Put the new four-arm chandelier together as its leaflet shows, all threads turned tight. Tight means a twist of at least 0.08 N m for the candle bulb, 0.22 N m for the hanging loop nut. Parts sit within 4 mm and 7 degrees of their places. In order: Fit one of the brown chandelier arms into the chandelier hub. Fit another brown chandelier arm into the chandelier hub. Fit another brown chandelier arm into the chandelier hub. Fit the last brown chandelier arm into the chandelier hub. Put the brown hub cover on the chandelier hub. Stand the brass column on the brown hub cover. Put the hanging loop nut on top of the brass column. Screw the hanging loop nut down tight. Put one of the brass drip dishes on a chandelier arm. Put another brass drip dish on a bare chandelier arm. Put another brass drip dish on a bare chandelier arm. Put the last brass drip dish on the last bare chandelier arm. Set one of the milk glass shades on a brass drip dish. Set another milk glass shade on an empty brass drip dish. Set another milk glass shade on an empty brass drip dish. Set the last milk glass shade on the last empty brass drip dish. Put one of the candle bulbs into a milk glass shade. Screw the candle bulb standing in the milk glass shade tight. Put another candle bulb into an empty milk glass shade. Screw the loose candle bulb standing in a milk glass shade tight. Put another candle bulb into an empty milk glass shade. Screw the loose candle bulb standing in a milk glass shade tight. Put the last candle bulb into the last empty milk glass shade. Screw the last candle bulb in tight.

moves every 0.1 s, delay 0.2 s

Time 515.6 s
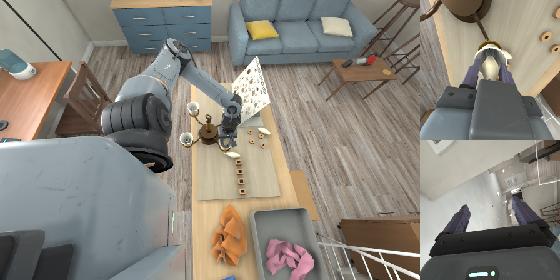C563 R617564145598482504516595526094e510516114 L523709349500600500600500506045e468595374 E585563

L500500500500445500500
L500500500500444500500
L500500500500444500500
L500500500500444500500
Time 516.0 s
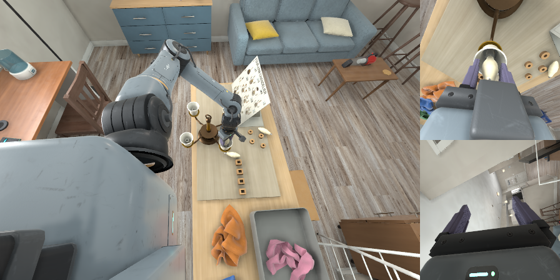C563 R617564145598482504516595526094e510516114 L523709349500600500572500570045e468596373 E585563

L500500500500444500500
L500500500500444500500
L500501500500444500500
L500500500500444500500
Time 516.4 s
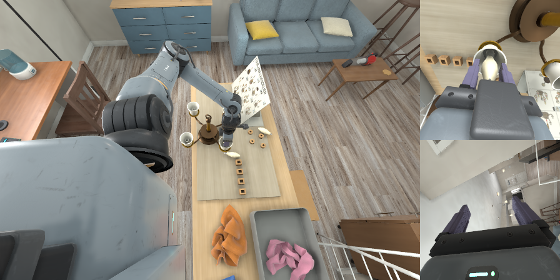C563 R617564145598482504516595526094e510516114 L523709349500600500494500600045e467597373 E585563

L500500500499444500500
L500500500500444500500
L500500500500443500500
L500500499500444500500
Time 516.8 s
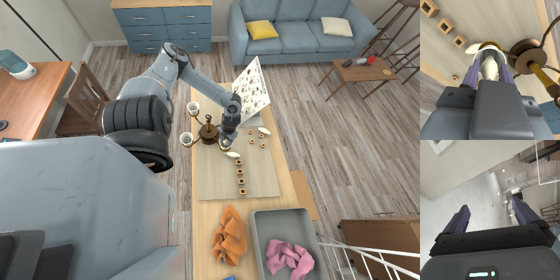C563 R617564145598482504516595526094e510516114 L523709349500600500421501561045e466598373 E585563

L500500500500444501500
L500500500500444500500
L500500500500444500500
L500500500500444500500
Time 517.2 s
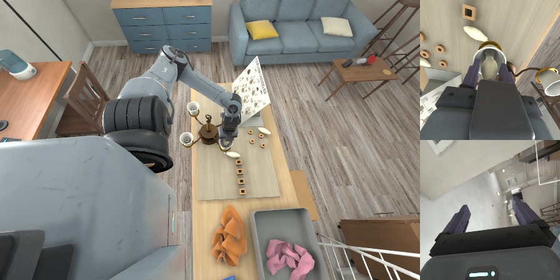C563 R618564145598482504516595526094e510516114 L524709349500600500402500479045e465600372 E585563

L500500500500444500500
L500500500500443500500
L500500500499444500500
L500500500499444500500
